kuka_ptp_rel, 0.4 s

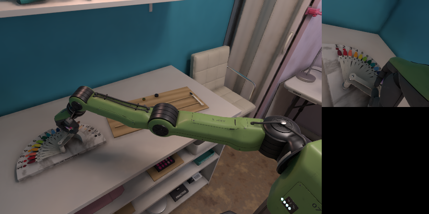R joints 81 31 20 -66 8, 700 -533 71, -1 1 -100, 80 -60 -1, 0, tips 18 35 107, 19 56 108, 7 43 71, -10 40 63. Torso joints 553. Base. Camera 522 73 659, -26 -73 -64, -95 30 4

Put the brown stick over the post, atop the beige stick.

PTP_REL {A1 -0.01, A2 0.02, A3 -0.45, A4 0.46, A5 -0.01}
